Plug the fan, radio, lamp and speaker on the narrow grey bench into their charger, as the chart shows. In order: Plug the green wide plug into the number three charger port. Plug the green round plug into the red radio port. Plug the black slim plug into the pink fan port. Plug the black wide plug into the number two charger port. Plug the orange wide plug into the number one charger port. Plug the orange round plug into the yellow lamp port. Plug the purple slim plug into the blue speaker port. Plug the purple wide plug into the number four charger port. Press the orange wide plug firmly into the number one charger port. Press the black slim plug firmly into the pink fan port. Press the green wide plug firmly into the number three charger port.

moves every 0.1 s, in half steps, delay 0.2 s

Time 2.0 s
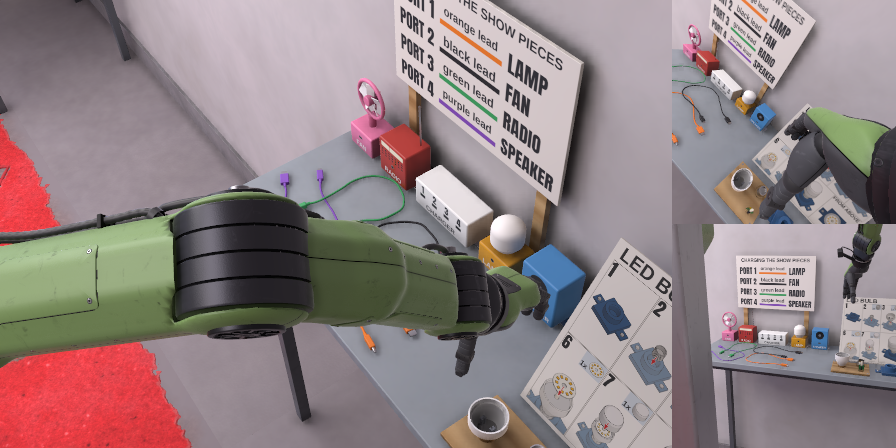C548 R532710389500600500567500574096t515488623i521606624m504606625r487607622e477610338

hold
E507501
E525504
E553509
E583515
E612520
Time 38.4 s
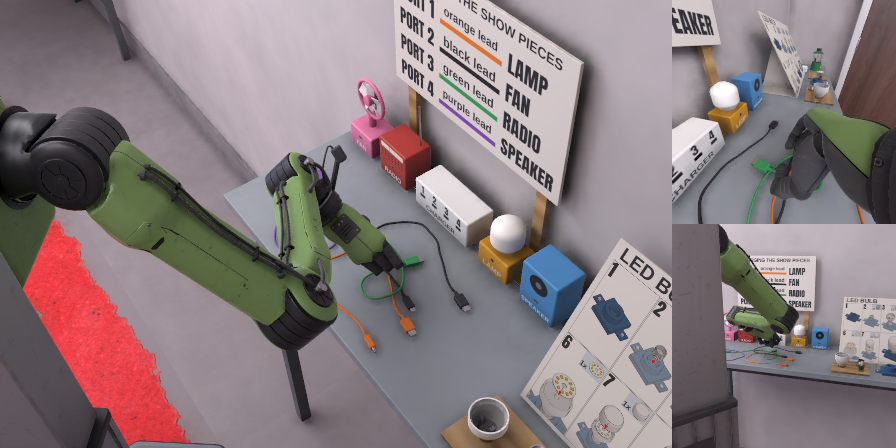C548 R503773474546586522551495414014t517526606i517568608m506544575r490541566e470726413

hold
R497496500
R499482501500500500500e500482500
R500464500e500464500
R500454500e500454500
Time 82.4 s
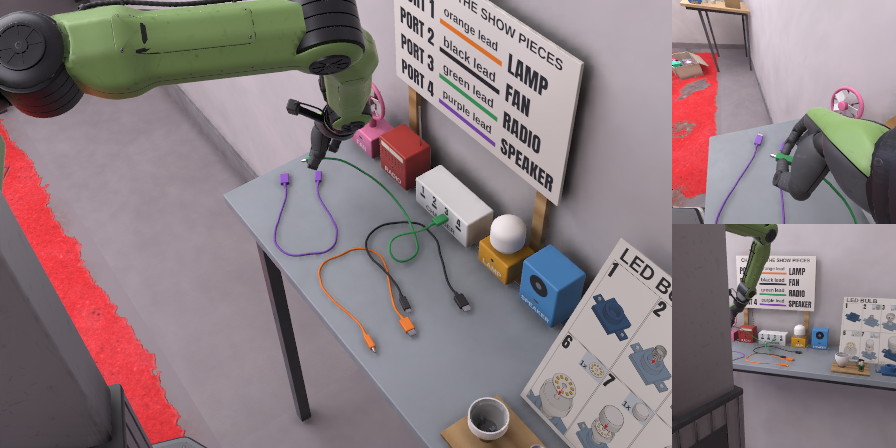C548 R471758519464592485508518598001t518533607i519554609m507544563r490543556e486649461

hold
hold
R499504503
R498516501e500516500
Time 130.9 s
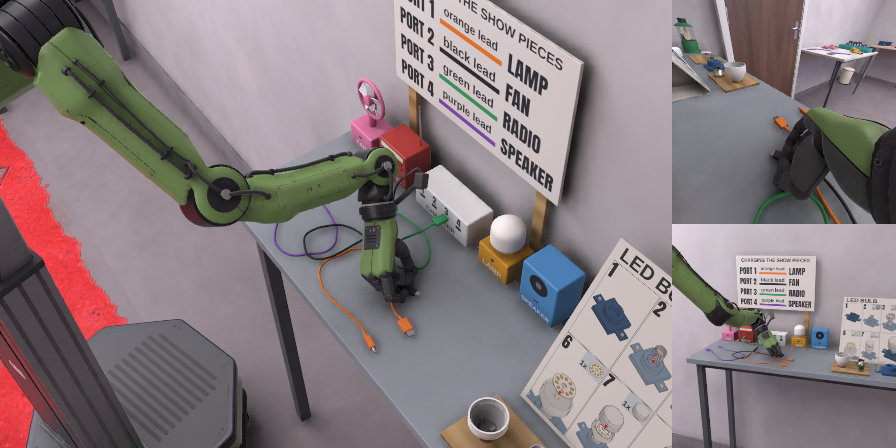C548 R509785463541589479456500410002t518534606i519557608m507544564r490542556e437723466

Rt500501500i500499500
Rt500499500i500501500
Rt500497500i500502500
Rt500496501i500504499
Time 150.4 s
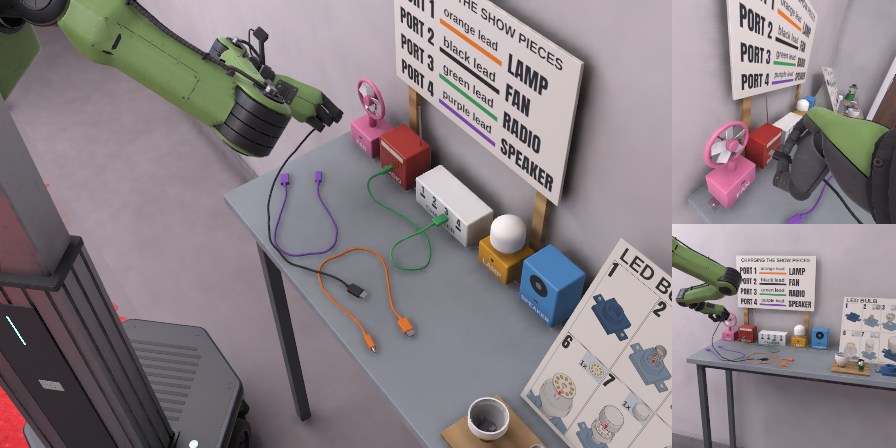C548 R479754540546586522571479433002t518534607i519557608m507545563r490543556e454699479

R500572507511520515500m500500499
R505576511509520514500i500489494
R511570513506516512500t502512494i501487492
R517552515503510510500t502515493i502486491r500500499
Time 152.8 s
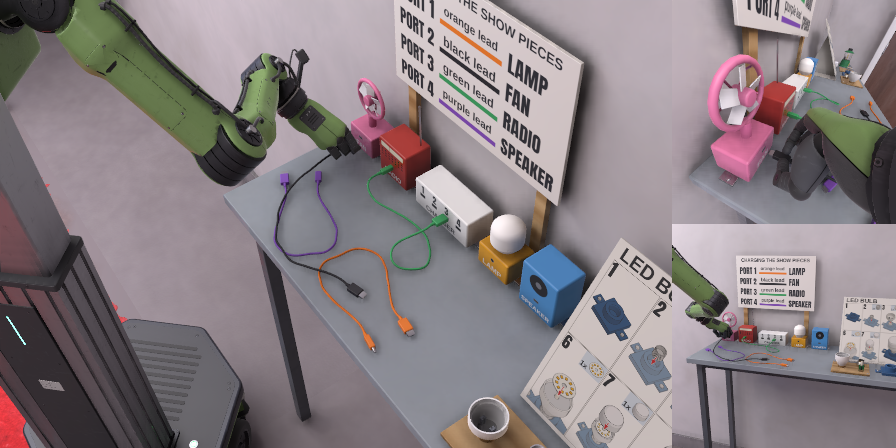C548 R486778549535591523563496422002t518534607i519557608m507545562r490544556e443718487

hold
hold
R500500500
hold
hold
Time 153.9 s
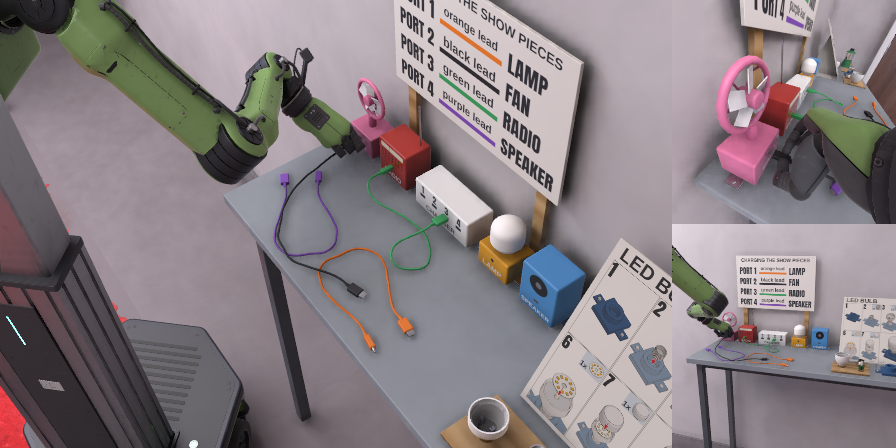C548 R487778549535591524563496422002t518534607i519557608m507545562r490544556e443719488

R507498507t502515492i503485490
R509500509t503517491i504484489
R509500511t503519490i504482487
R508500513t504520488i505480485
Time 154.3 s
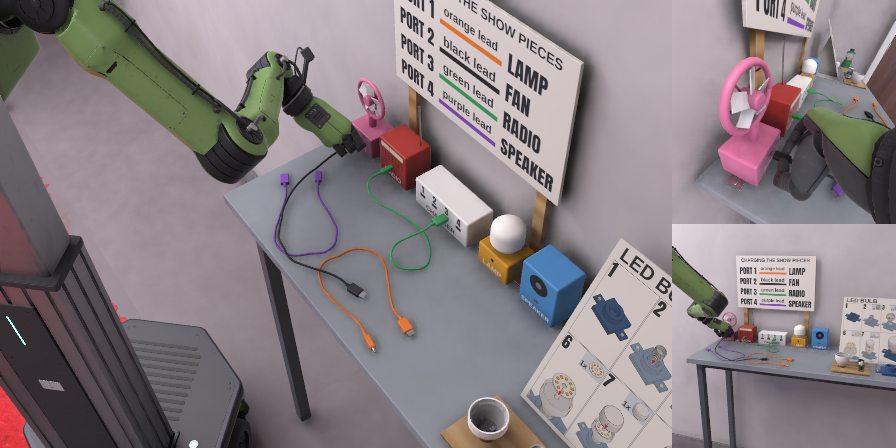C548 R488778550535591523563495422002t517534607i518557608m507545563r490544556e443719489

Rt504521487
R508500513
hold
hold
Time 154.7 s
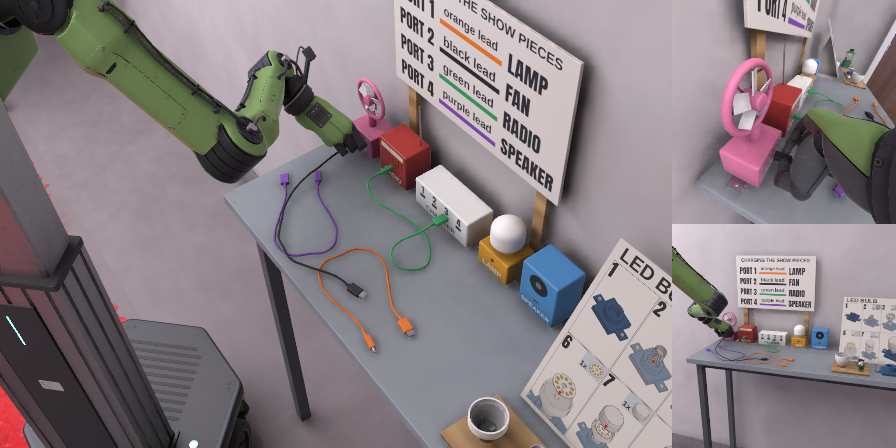C548 R488778550535591523563496422002t517534606i518557608m507545563r490544556e443719489

hold
hold
hold
hold
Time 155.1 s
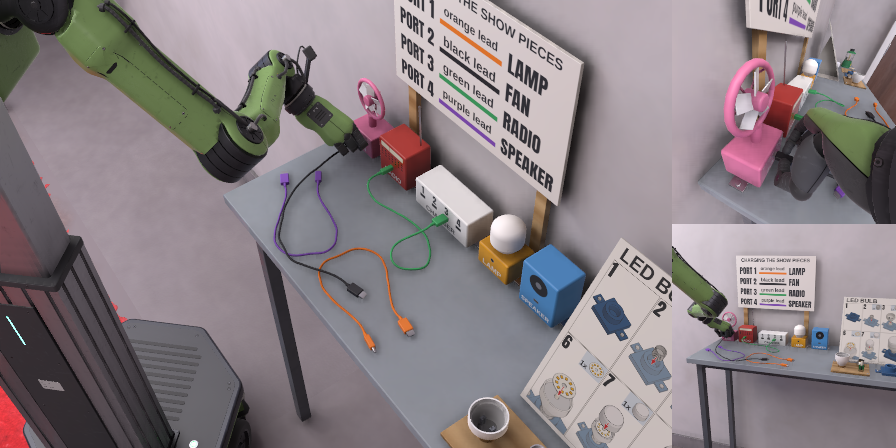C548 R489778550535591523563496422002t517534606i518557608m507545563r490544556e443719489

R503500507t503512494i503487492
R502500504501502498500t500501500i500498500
R499500502507510497500t500499500i500501500
R493502500512518497500t500497501i500503500
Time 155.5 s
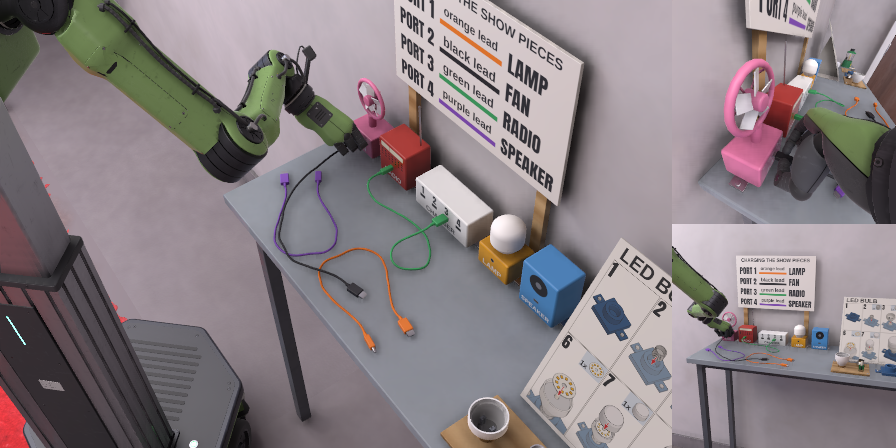C548 R489778550536590523562496422002t517534607i518557608m507545563r490544556e443719489

R482502494510514500500t500496500i499504500
R477502488i500502500
R481502489t500500499i500501499
R492504494i500501499
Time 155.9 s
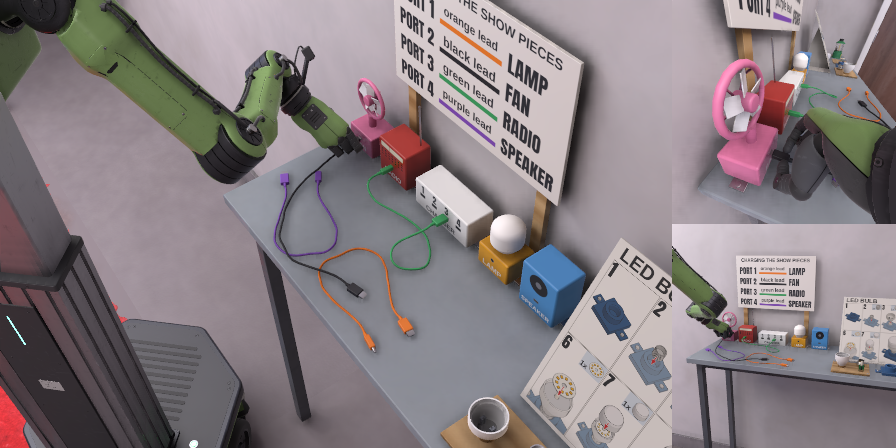C548 R486778550539588526555500417008t517530607i518561609m507545563r490544556e442720488

Rm500499505r500498504
R500504500m500499506r500499505
R499502502t501501500m500500506r500499505
Rm500500506r500499505
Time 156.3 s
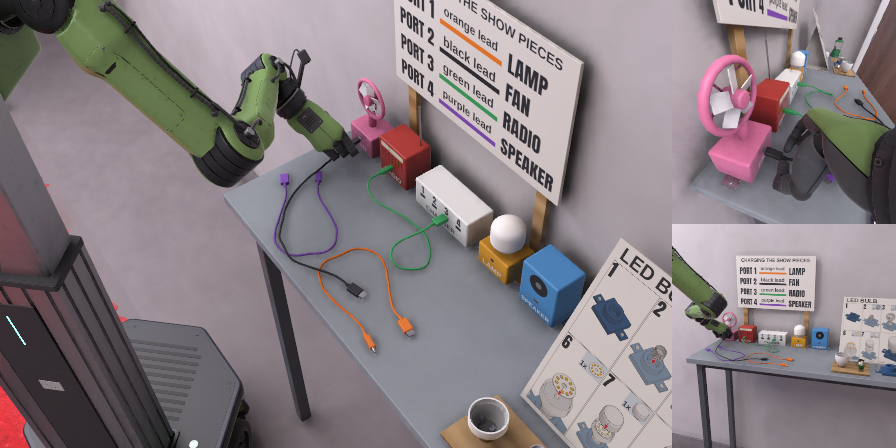C548 R485779549538589526555500417007t517531606i518562608m507544567r490542559e441720487

Rt501504500i501496500m499499506r500498506
R500506500499500502500t500505500i501495500
R501510498498500503500i501495500
R500508497i500495500m500500501
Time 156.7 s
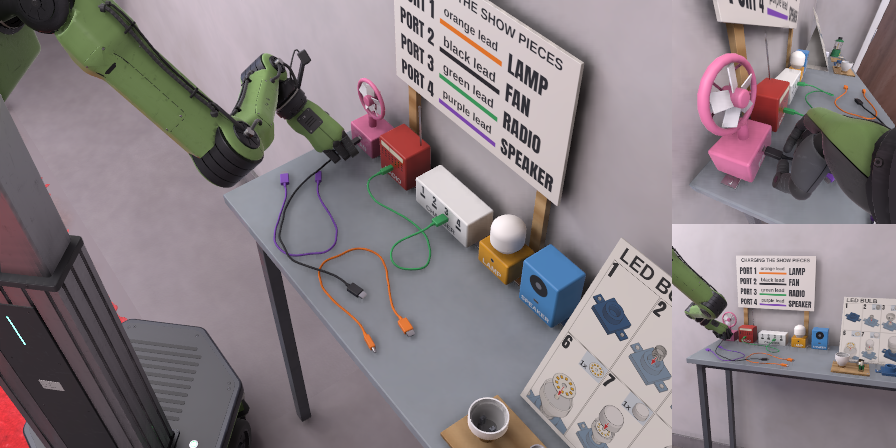C548 R485779549538589526555500417002t518534606i519559608m506543574r490540565e441720488

R500502500i500499500
Rt501503497i501494496m500500499r500500499
Rt501507495i502491494m500500497r500500497
R502498504
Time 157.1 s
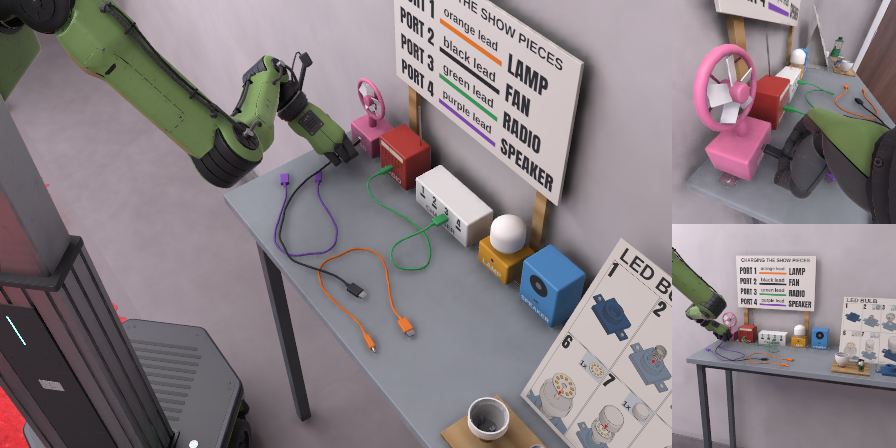C548 R485780548537589525555500417000t517536606i519556608m506543574r490540566e441721488

R504494505501500498500t501509495i502490495m500500497r500500497
R506492509t501512494i502488494m500500497r500500497
R508490513t501513492i501487492m500500497
R510492520t502514492i500485491m500500497r500500497
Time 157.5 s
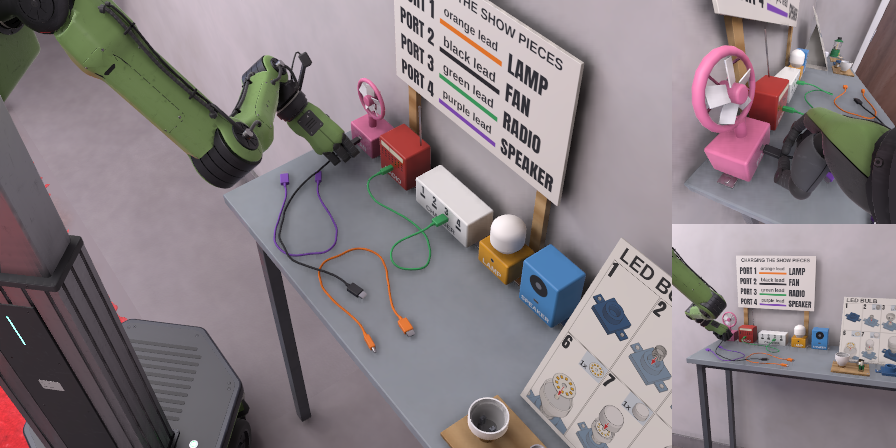C548 R485780547538589525555500416000t518538605i522554607m506543570r490540562e441720488

R510494520t503516490i503483489m500500497r500501497
R513496519t503518489i504482488m500500497
R514500515m500500497r500501497
R515500516i504481487m500500497
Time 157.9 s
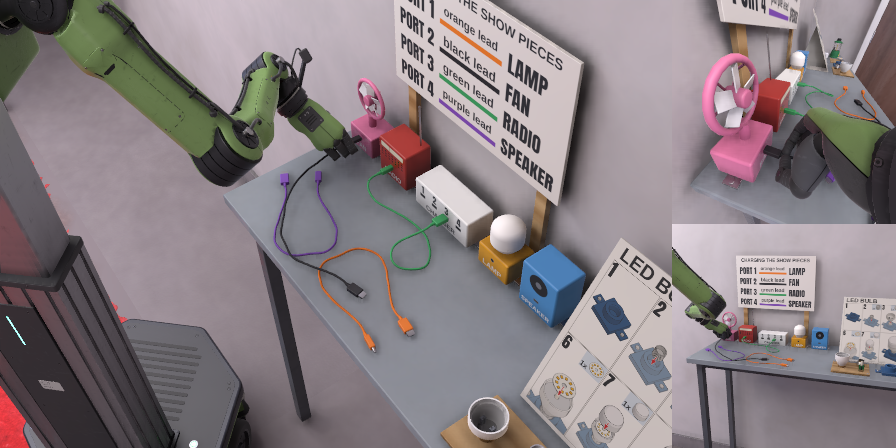C548 R485779549538589524555500416000t517539605i519554607m506543566r490541559e441721489

Rm500501498r500501498
hold
hold
R506500509t503516490i504483489
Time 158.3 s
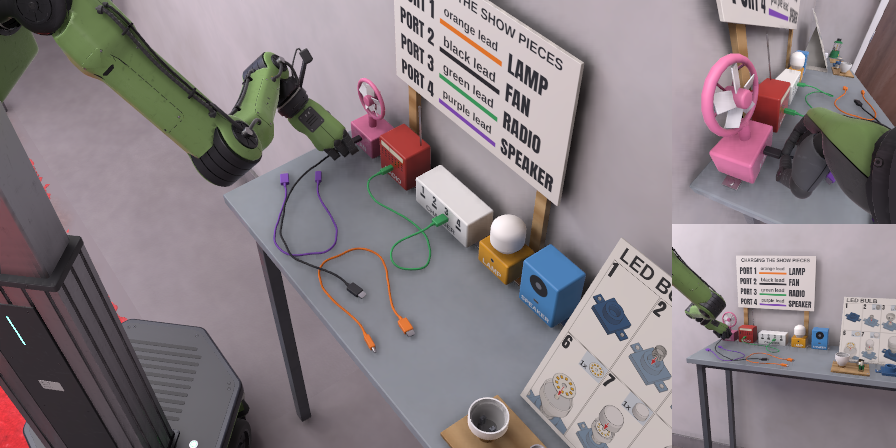C548 R485779549538589524555500416000t517539605i519554607m506544563r490542556e441721489

R500500503500500500500t502504497i501495496m500499503r500499504
R498500499t501493501i499510500m500499507r500498508
R494496498t500487502i498515501m500500509r500499507
R483476493498500496500t500484502i498516501m500500507r500499506
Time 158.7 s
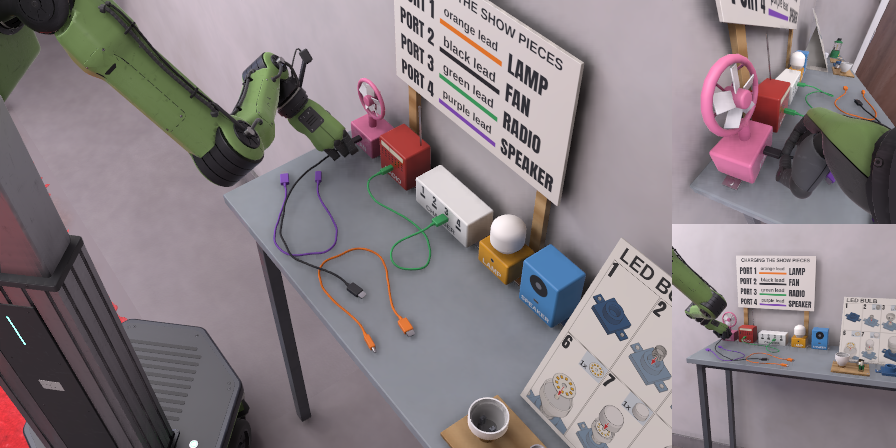C548 R485779549538589525555500416000t517539604i519555607m506543566r490541560e441720488

R474458481498504493500t500490501i499509500m500501505
R472468464500520493500t500496500i500502500m500500502
R473488453503536492500r500500501
R477502456503538492500
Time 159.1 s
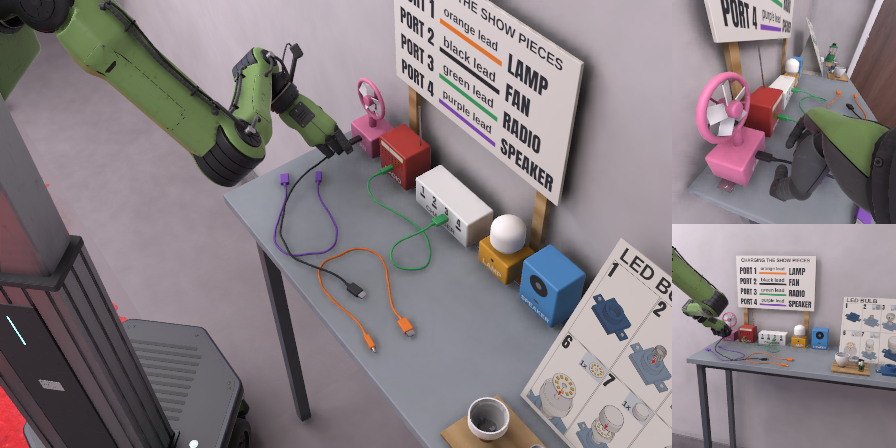C548 R481772545543588522549497413018t517524606i517570607m506544574r490540566e442718485

R485506469502530494500
R492504484501516496500
R497502493501506498500
hold
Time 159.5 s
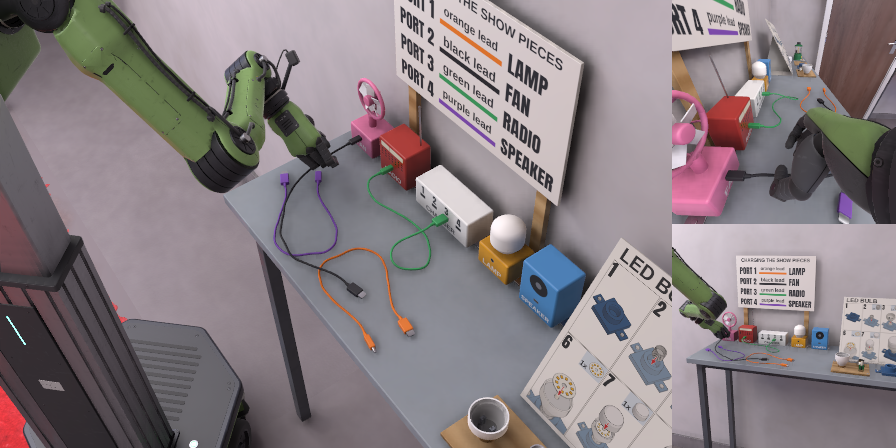C548 R477773537551585513530497405017t517524606i517569608m506543574r490540566e439721485

R500500500
hold
R500488500e499490502
R500472500e499474502
R500458500e502460501
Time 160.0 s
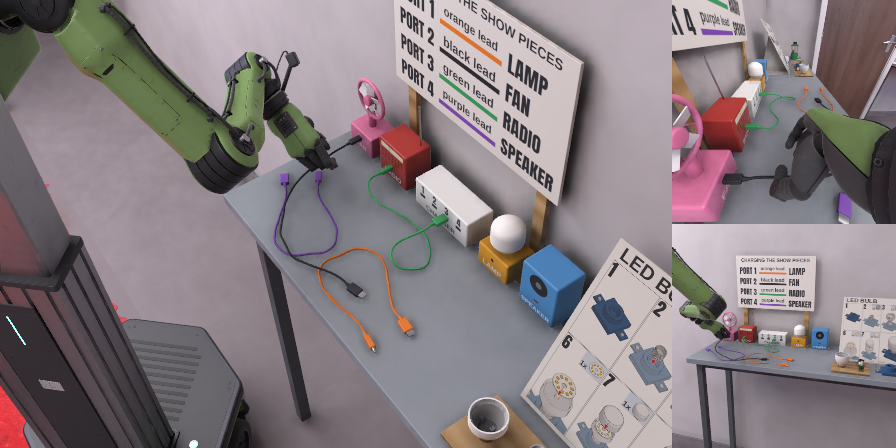C548 R478773537551585513529497404017t517524606i517569608m506543574r490540566e439720485

R500452500e502456501
R500452500e502454501
R500460500e500458500
R501474498e500472500
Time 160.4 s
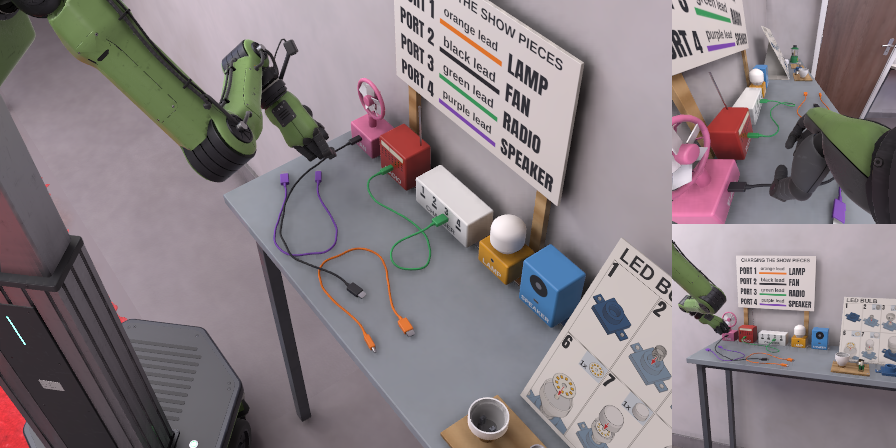C548 R477764537551585513529497404017t517524606i517569608m506543574r490540566e439710485

hold
hold
hold
hold
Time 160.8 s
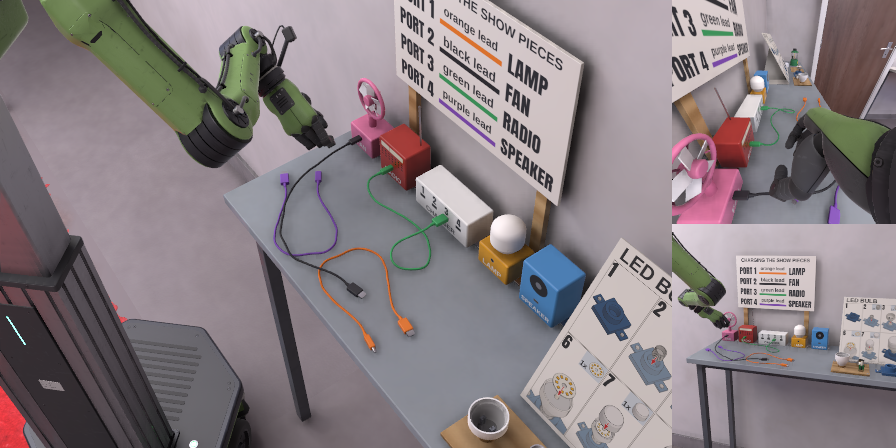C548 R478759537551585513529497404017t517524606i517569608m506543574r490540566e439707485

hold
B500500493
B500500480
R498500499 B500500464
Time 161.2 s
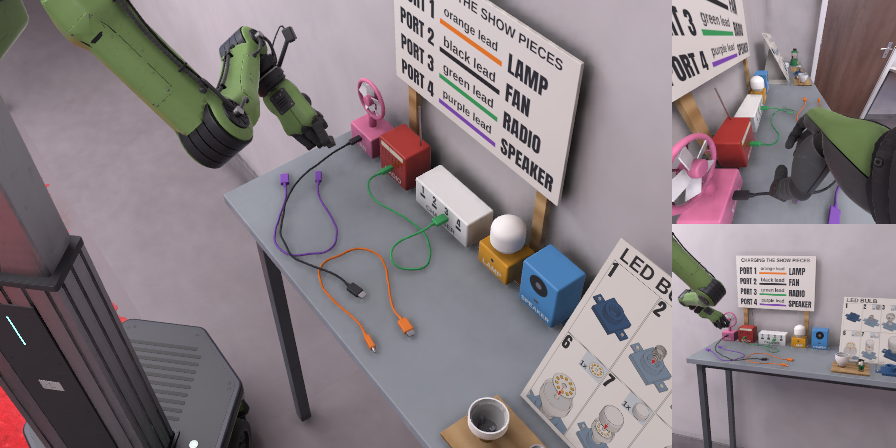C548 R478759537551585513529497404017t517524606i517569608m506543574r490540566e439707484

R499500497 B500500451
B500500440
R499500497 B500500432
B500500428
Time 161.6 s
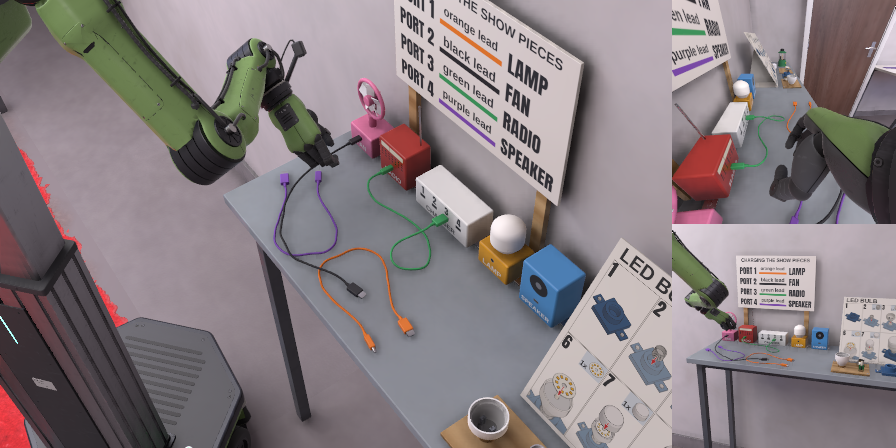C548 R481759518553585506515497401017t517524606i517569608m506543574r490540566e436707471

B500500428
B500500432
B500500438
B500500447
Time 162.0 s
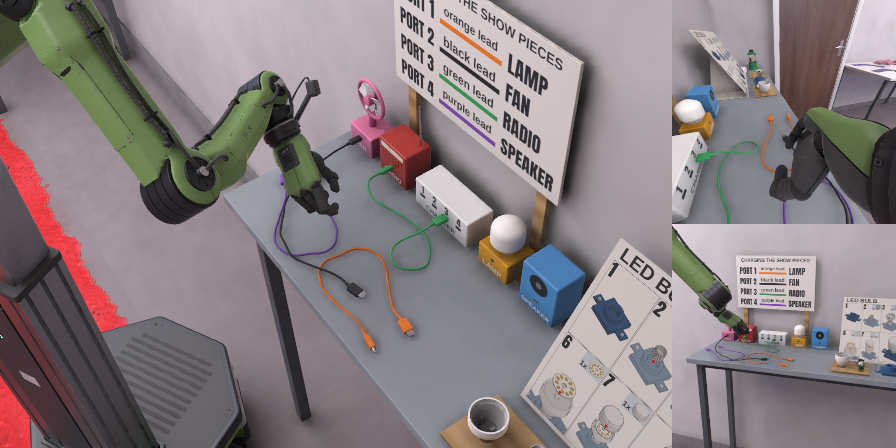C548 R481760488553585495494497400017t517524606i517569608m506543574r490540566e427707452

B500500460
B500500474
R502500502
R501498504
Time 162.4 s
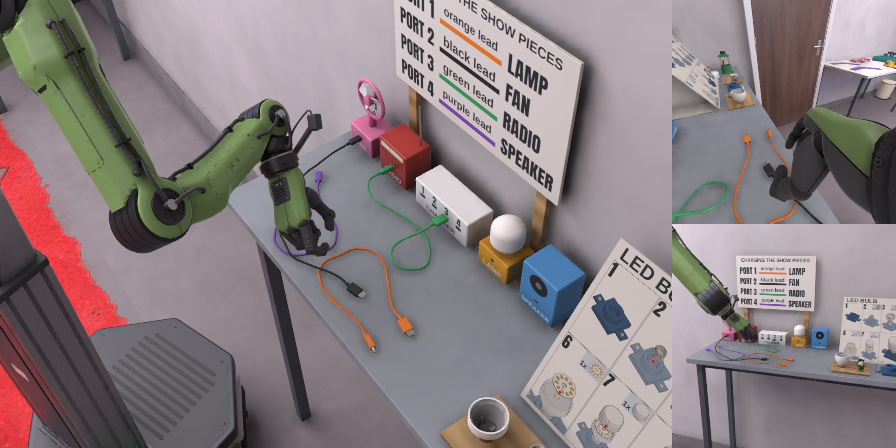C548 R478760470552585488482497402017t517524606i517569608m506543574r490540566e420707442

hold
hold
hold
hold
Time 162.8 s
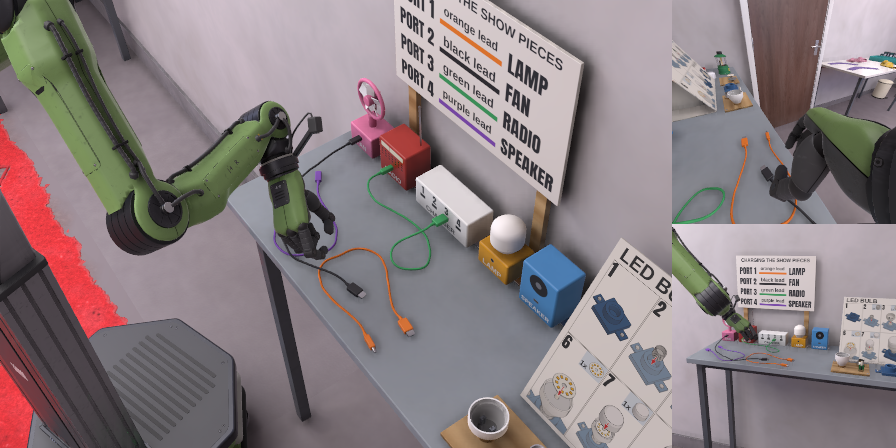C548 R478759470552585488481497402017t517524606i517569608m506543574r490540566e420707442

R499532496501510504500
R499564494503520507500
R499572496503522508500
R499560496501518508500
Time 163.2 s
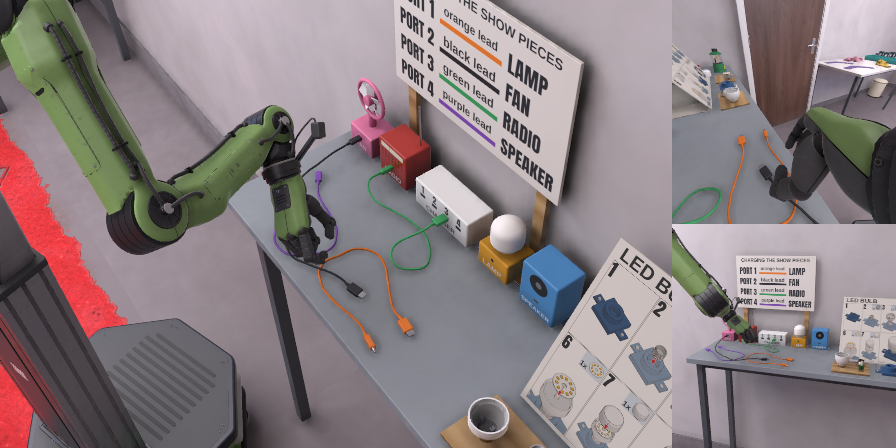C548 R478766469548586485474498403017t517524606i517569608m506543574r490540566e418710445

R498536498501510504500
hold
hold
hold
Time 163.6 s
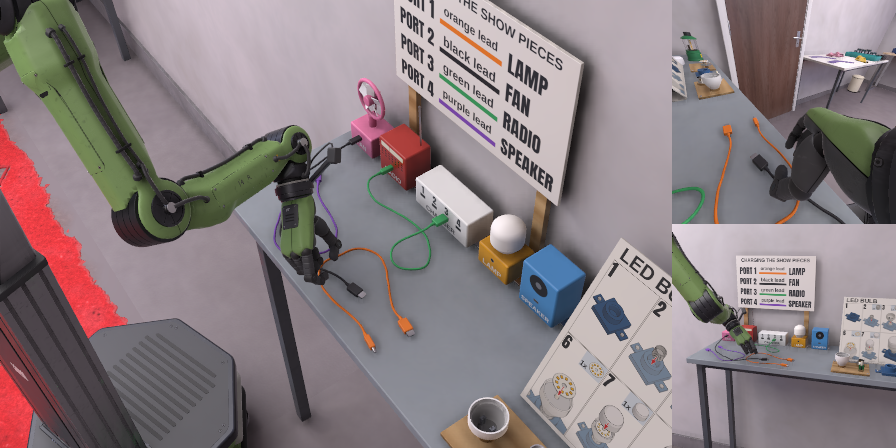C548 R477775468544588482466498406017t517524606i517569608m506543574r490540566e418714451

hold
R521510493498504500500
R541522484498506498500
R545532482500506498500
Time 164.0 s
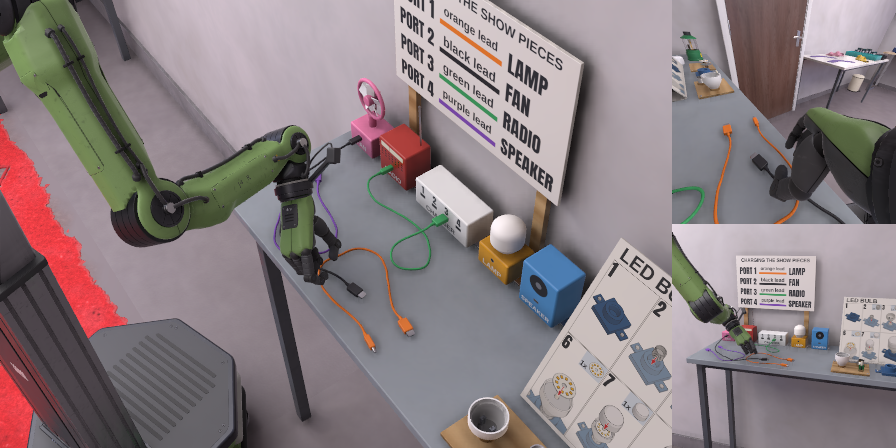C548 R479775468544588481465498406017t517524606i517569608m506543574r490540566e418714452

R537538485502506500500
R521534493504504501500
R507526497504502501500
R500518498
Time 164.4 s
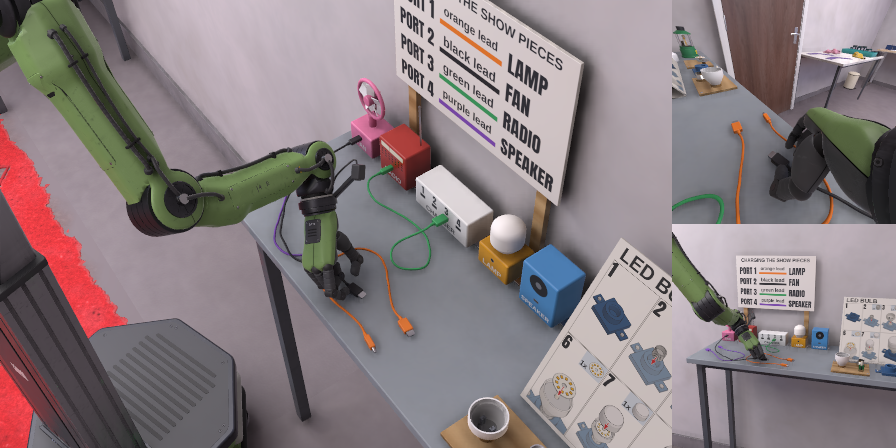C548 R487783465543588481461499408017t517524606i517569608m506543574r490540566e422715457

R500510500502500500500
R502506500
hold
Rt499500500
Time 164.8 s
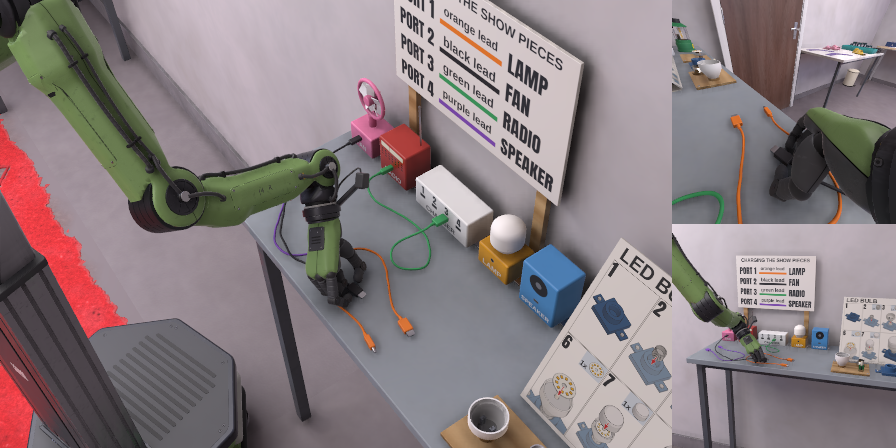C548 R487785465543588482461500408017t518525606i517569608m506543574r490540566e422715458

hold
R500502500t500504500i500496500
Ri500495500
hold
Rt500503500i501495500
hold
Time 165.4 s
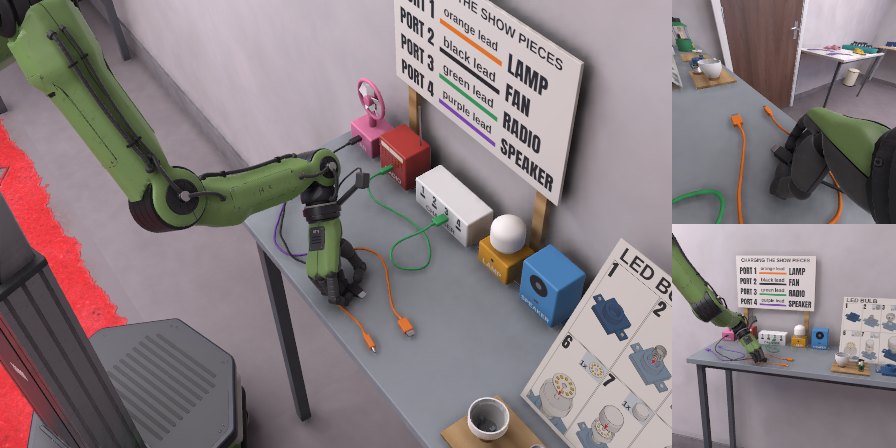C548 R487785465543589482461500408012t518528606i517566607m506543574r490540566e422715458

Ri500496500
Rt499503500i500495500
Rt499500500i500498500
Rt500505499i501495498m500500498r500500497
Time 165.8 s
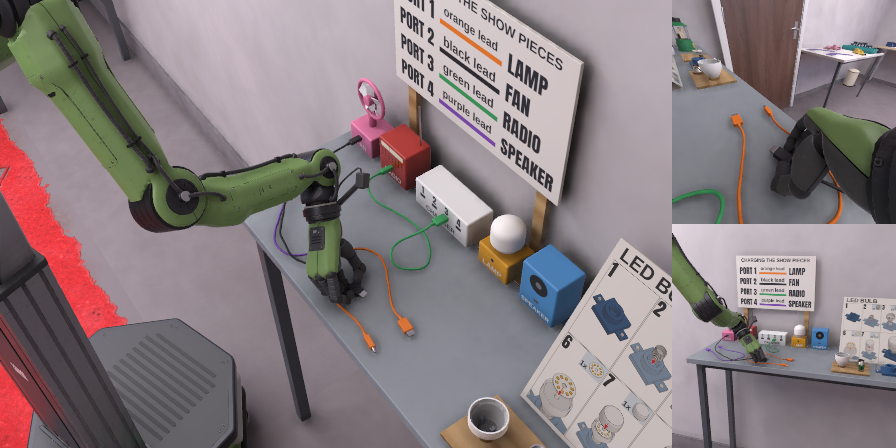C548 R487785465543589482461500408008t518529606i518562607m506543574r490540566e422715458

Rt501509497i502491496m500500497
Rt501509497i502491496m500500497r500500497
Rt500509497i501491496m500500497r500500497
Rm500500497r500500497
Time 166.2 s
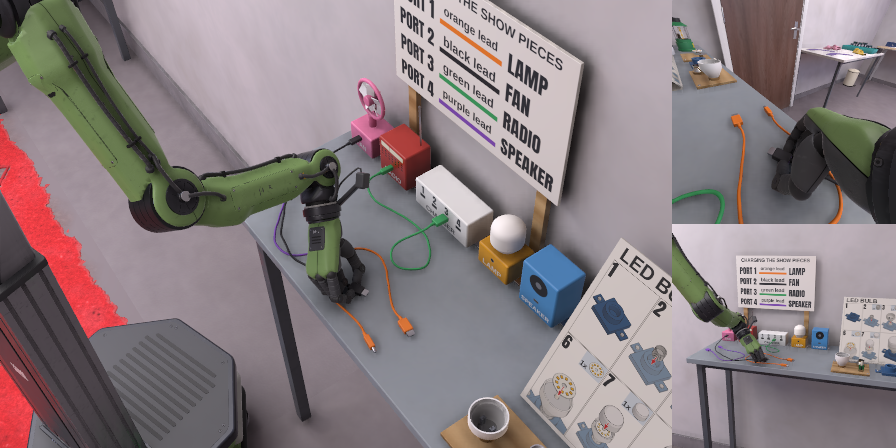C548 R487785465543589482461500408005t518531606i519560607m506543572r490540564e422715458

Rm500500497
Rt501509496i502490495m500500497r500500497
R498496498
R498486498498500500500m500500497r500501497
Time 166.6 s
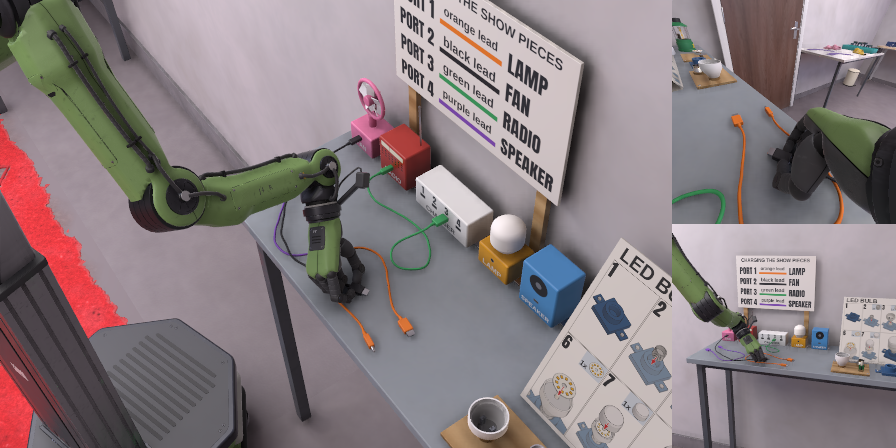C548 R487785465543588482461500408005t518532606i518560608m506543568r490540561e422715458

R500474498496500497500t501508497i502491496m500500497r500501497
R500464500494500497500t500505498i501493497
R498454502494500497500t500504498i501494497m500501498r500501498
R498452502492498497500
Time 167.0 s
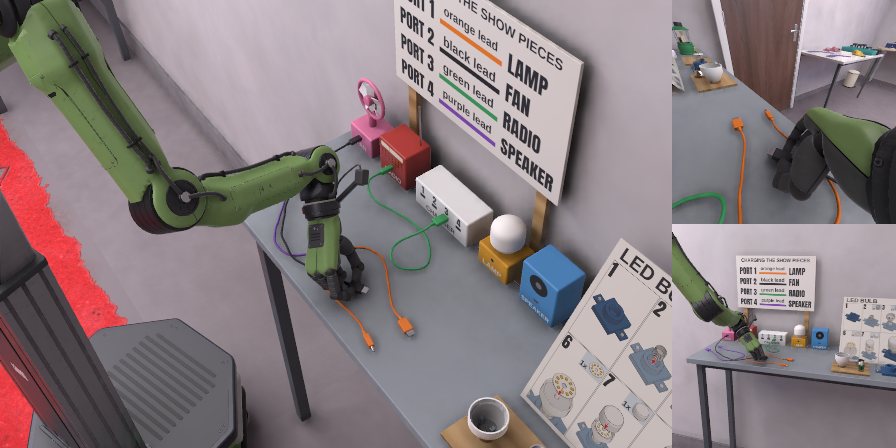C548 R487782465544588480461498408005t518532606i519560608m506543565r490541557e423714456

R500468500r500501500
hold
hold
hold
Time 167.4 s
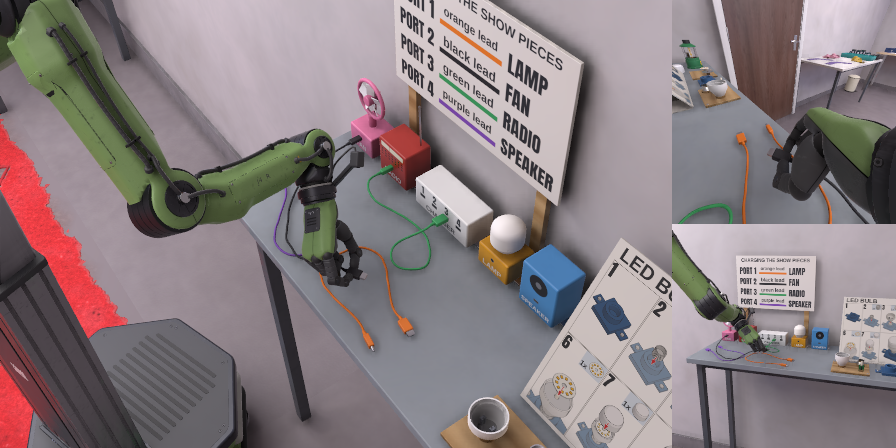C548 R487774465545586477462496408005t518532606i518560608m506544563r490542556e423713454

hold
hold
R500500498
hold
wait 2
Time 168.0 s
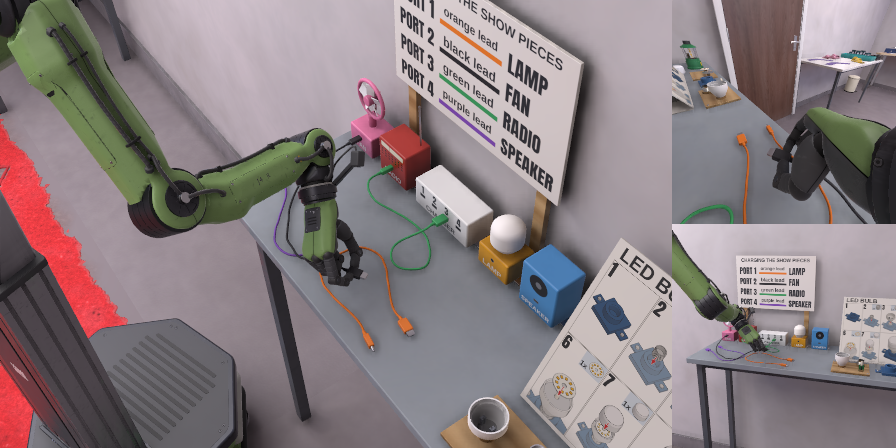C548 R487774464545586477462495408005t518532606i518560608m506544563r490543556e423713454

R506482499499504494500
R517464496496508489500
R531448494491512491500
R541440494489516492500
R552444491491516493500
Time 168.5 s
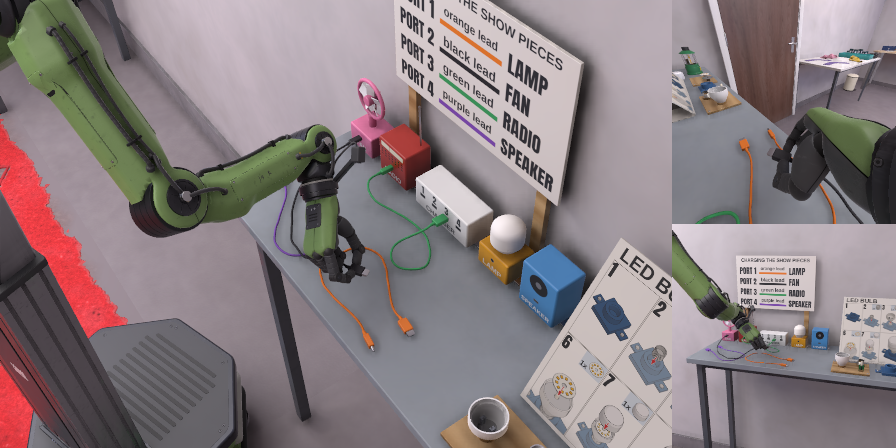C548 R489769464548583473458495409005t518532606i518560608m506544563r490543556e427711454

R561450487495516491500
R567458482497518495500
R572462478500520502500
R574468478503514505500
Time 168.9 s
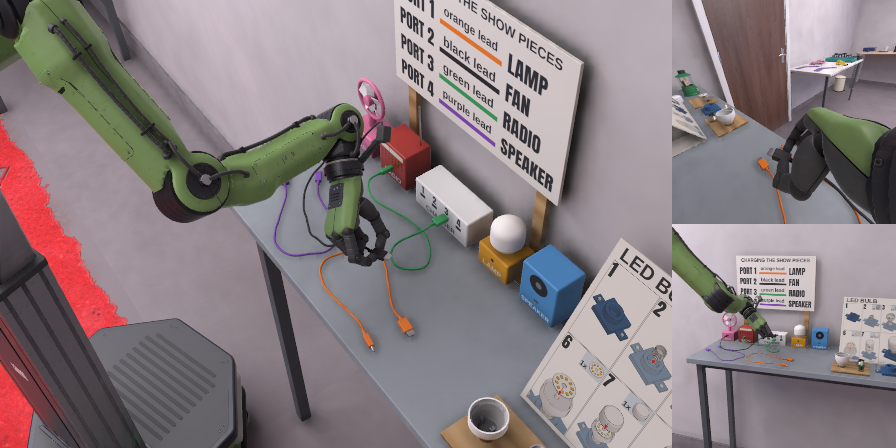C548 R501757461549579463447493415005t518532606i518560608m506544563r490543556e437706460

R571474482507506505500t500505497i501493496
R557478484507500505500t500506497i501492496
R542482488506498503500t501507496i502491495m500501500
R521490495504498501500t501508496i502490495
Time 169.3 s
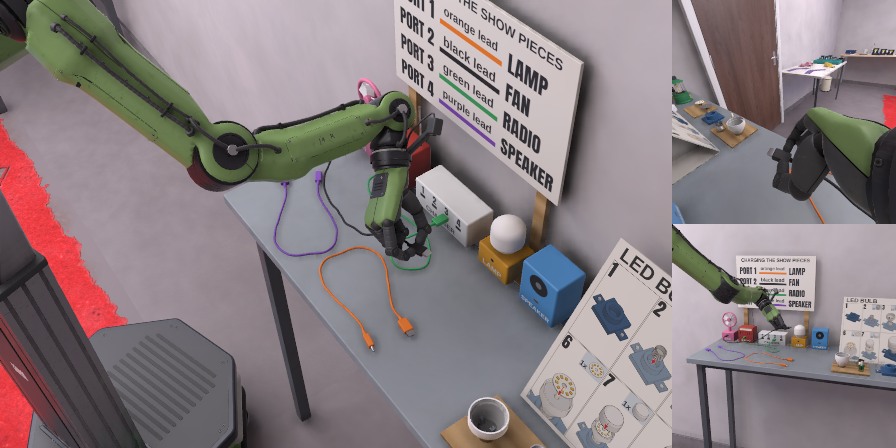C548 R517751457542582461440494420005t518532606i518560608m506544563r490543556e447700468

Rt500505498i501493497r500501499
R500500500t500503498i501494497
hold
R500500502500498500500r500500501
